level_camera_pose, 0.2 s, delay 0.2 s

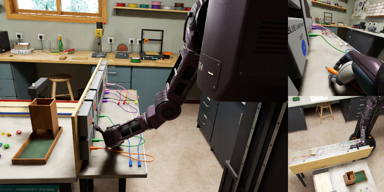R -132 600 857, -44 82 37, 57 -7 82, 9, tips 15 24 104, 13 56 105, 5 37 62, -9 34 55, -18 32 50. Base. Camera 611, 2 38 93, 100 -6 0
R467650464456582537557493582009t500500500i500500500m500500500r500500500l500500500 B500500500

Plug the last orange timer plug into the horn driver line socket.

R467652464456582537557493582003t497503501i500494500m500500499
